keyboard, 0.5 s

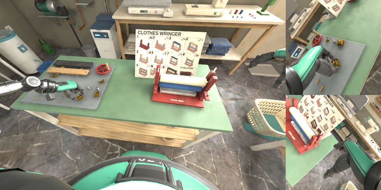R 479 294 303, -1 100 0, -26 0 97, 96, tips 15 -12 123, 21 106 124, 4 106 125, -13 107 122, -28 104 102. L -394 507 350, -1 100 0, -61 -1 -79, 13, tips 15 -27 124, 15 -66 125, 6 -44 70, -9 -40 62, -21 -39 56. Base. Head 6 50. Camera 546, -1 82 58, 100 1 0

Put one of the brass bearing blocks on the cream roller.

L> d62 r84 w10 e8 x13 index 1 1 0 middle 0 0 -4 ring 0 0 -3 little -1 -1 -4
